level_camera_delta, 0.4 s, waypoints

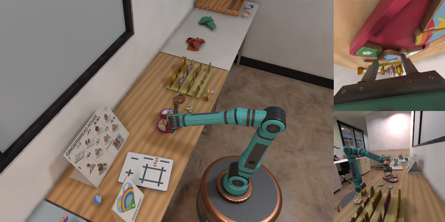R 75 1411 1212, 4 66 75, -100 0 6, 60. Base. Camera 1453, 1 75 66, 100 -1 0

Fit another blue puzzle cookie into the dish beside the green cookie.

R501504502500500500498 B500500500
